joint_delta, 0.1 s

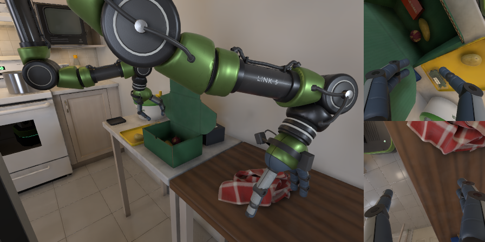R joints 18 38 40 -12 -115 -19, 569 -399 125, 0 0 -100, 100 0 0, 126, tips 0 -75 146, 12 74 147, -12 74 147. L joints -5 -4 102 -15 -108 -23, 486 211 143, 46 -4 -89, -78 46 -43, 59, tips 0 39 145, 12 -38 147, -12 -38 147. Torso joints 813. Base. Camera 250 -603 436, 39 85 -36, 91 -42 -2

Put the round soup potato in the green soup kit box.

R500501499500501500500 L541488500565498575501t500500500i500500500m500500500 B500500500
